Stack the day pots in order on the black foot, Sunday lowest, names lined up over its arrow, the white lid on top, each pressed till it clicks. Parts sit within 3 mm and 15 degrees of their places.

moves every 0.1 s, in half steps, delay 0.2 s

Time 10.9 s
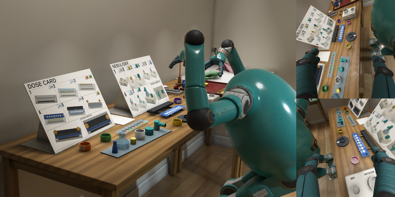C514 R588597772450560437425507566126t500425646i512574647m488574647e655623828 L545575652499569573583542462126t500575645i512426647m488426647e550599571

hold
R500496500 L500496500
R500486500e509484500 L502486499e491492505
R502474499e512468498 L502474499e489482509
R502464499501500502500e514458497 L502464499e490470508
R500454500e512448498 L500456500500500500500e492460507
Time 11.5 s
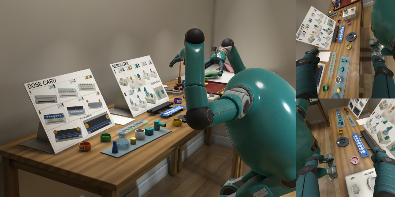C514 R588594772450560437425507566126t500425646i512574647m488574647e655622828 L545572652499568573583542462126t500575645i512426647m488426647e549598572

R500444500e510438501 L501444502501500502500e494450506
R500446500e507442501 L501446502e496450505
R502452499e508448498 L502450499e497452504
R502454499e510452497 L502454499e499456503
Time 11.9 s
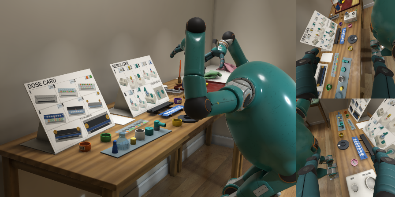C514 R588583772449559438425506566126t500425646i512574647m488574647e658610828 L546561652498568573582543462126t500575645i512426647m488426647e548589573

R500452500501500502500e510450497 L502454499e501454502
R501454502e511450496 L502454499e501456502
R503456501e513450495 L502456499501500502500e501458502
R502456499e513450495 L500456500e502458504
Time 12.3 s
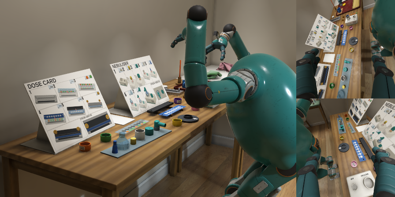C514 R589573772449559438425505566126t500425646i512574647m488574647e659599827 L546551652498568573582543463126t500575645i512426647m488426647e547579574

R500454500e513448495 L500454500e502454504
R500454500e515444494 L503452501e502454504
R500456500e517446493 L501456502e501456506
R500458500e518446492 L498458501e502460508
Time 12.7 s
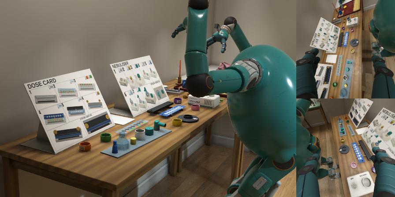C514 R589563772449559438425505566126t500425646i512574647m488574647e662587826 L546541652498568573582543463126t500575645i512426647m488426647e548569574

R498466501e522448490 L496464502e501466511
R496478502e524456489 L496478502499500498500e502478512
R496492502499500498500e517472493 L493492504498500496500e494492515
R496502502498500496500 L493502504e492504511
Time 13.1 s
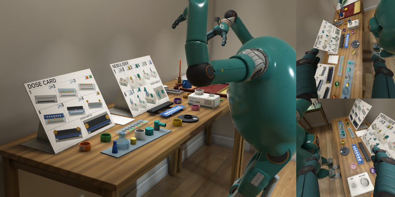C514 R589554771449559437425505566126t500425646i512574647m488574647e666575825 L546532652498568574582543463126t500575645i512426647m488426647e548560576

Le494504506
R500494500
R502496499
hold
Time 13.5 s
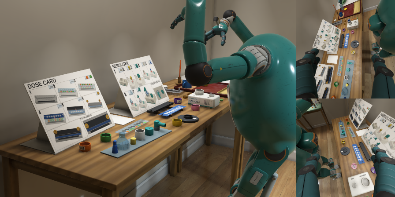C514 R588554772450559437425507566126t500425646i512574647m488574647e668572824 L545532653499568573583541462126t500575645i512426647m488426647e547560578

E494504
E473518
E442540
E413559
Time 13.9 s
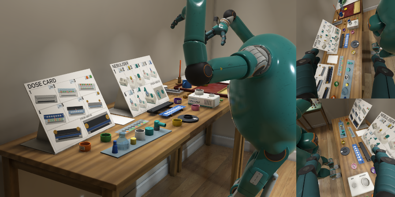C514 R588554772450559437425507566126t500425646i512574647m488574647e668572824 L545532652499568573583542462126t500575645i512426647m488426647e547560578

E400568
E409562
E437543
hold
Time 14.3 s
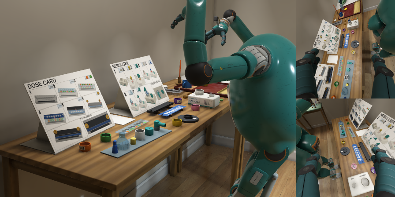C514 R588554772450559437425507566126t500425646i512574647m488574647e668572824 L545532652499568573583542462126t500575645i512426647m488426647e547560578

hold
hold
hold
hold
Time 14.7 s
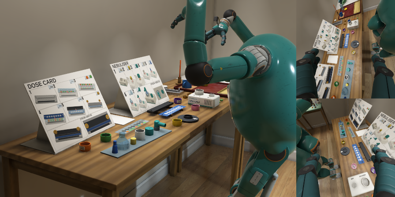C514 R588554772450559437425507566126t500425646i512574647m488574647e668572824 L545532652499568573583542462126t500575645i512426647m488426647e547560578

hold
E501500
E514500
E542500
E574500
L498500499 E597500
E600500
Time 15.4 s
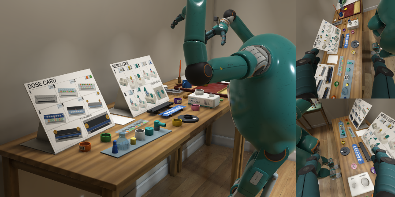C514 R588554772450559437425507566126t500425646i512574647m488574647e668572824 L545532652499568573583542463126t500575645i512426647m488426647e547560578

L500500500 E582500
E551500
hold
hold
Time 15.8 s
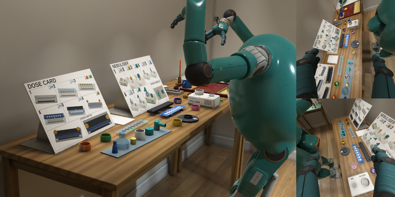C514 R588554772450559437425507566126t500425646i512574647m488574647e668572824 L545532652499568573583542463126t500575645i512426647m488426647e547560578

hold
hold
hold
hold
L502516521498498496500t500494500i500506500m500506500e515492485
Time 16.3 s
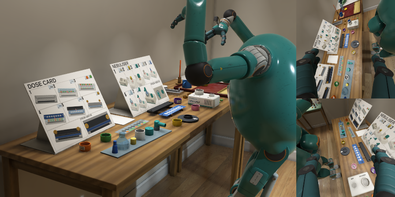C514 R588554772450559437425507566126t500425646i512574647m488574647e668572824 L545532652499568573583542463126t500575645i512426647m488426647e547560578

L503534548495494496500t500488500i500512500m500512500e519490481
L504550568495490496500t500488500i500512500m500512500e509494491
L507558580496488493500t500490500i500511500m500511500
L505564586495488491500t500493500i500511500m500511500e483494516
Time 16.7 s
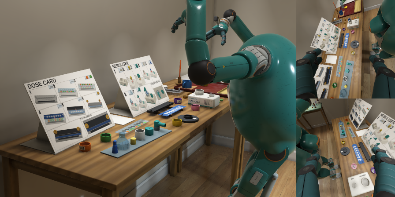C514 R588554772450559437425507566126t500425646i512574647m488574647e668572824 L546537659498570571585539464115t500567646i512435647m488435647e550559576

L506562588496488493500t500495500i500511500m500511500e476488524
L509564588498488492500t500495500i500511500m500511500e474486528
L509566586496488493500t500494500i500511500m500511500e464488539
L511566585496488493500t500493500i500510500m500510500e453496557
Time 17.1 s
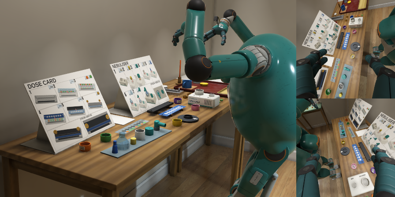C514 R588554772450559437425507566126t500425646i512574647m488574647e668572824 L547551677496573569590533471093t500558646i512447647m488447647e547556579

L512566586496488493500t500492500i500504500m500504500e446508572
L512566586498488492500t500491500i500504500m500504500
L514568586498486492500t500491500
L515570583495486491500t500492499i500510499m500510499
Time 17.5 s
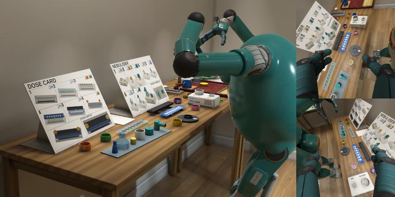C514 R588554772450559437425507566126t500425646i512574647m488574647e668572824 L549566695494575566594527478076t500550646i512457647m488457647e537556590

L518570581496488493500t500501500i500501500m500501500
L520572580496488493500t500495500i500504500m500504500
L523572576496488493500t500499500i500496500m500496500
L523574574498486492500t500499500
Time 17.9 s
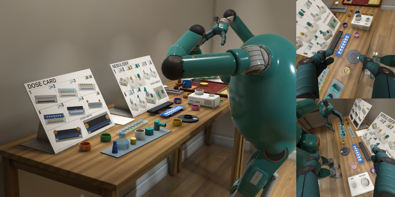C514 R588554772450559437425507566126t500425646i512574647m488574647e668572824 L552581713493577563597520486064t500543646i512462647m488462647e528562611

L527576572498486492500i500497500m500497500
L532576569498488492500t500501500
L535576565498488492500
L537576564498488492500e516546573
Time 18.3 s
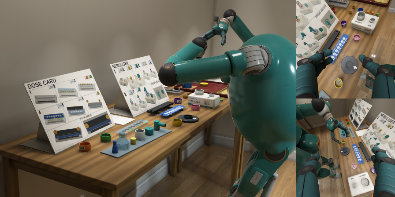C514 R588554772450559437425507566126t500425646i512574647m488574647e668572824 L558598729493579560599513495066t500542646i512459647m488459647e525573631

L537574564498488492500e520540571
L533568566498490492500e525542568
L531566567498490492500
L530562568499490494500
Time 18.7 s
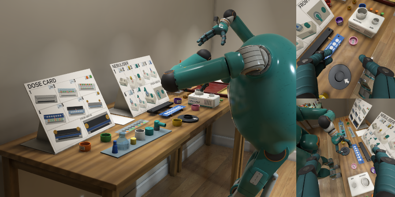C514 R588554772450559437425507566126t500425646i512574647m488574647e668572824 L565614743492581558600507503066t500542646i512459647m488459647e529583647

L528556569499492494500
L522544563499492494500
L518532554500494496500
L510518531
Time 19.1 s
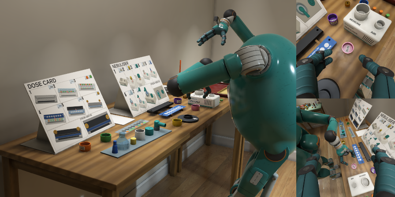C514 R588554772450559437425507566126t500425646i512574647m488574647e668572824 L571627758493582556599502510066t500542646i512459647m488459647e536591662

hold
L500500500
hold
L500502500
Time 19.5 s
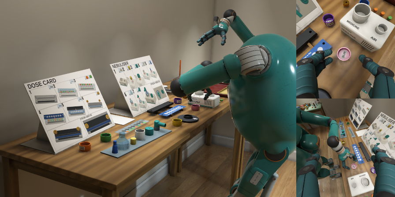C514 R588554772450559437425507566126t500425646i512574647m488574647e668572824 L573630763493582556599500512066t500542646i512459647m488459647e540593668

L497516506
L491532514t500496500i500504500m500504500
L491542514t500493499i500506500m500506500
L495544512t500497500i500503500m500503500
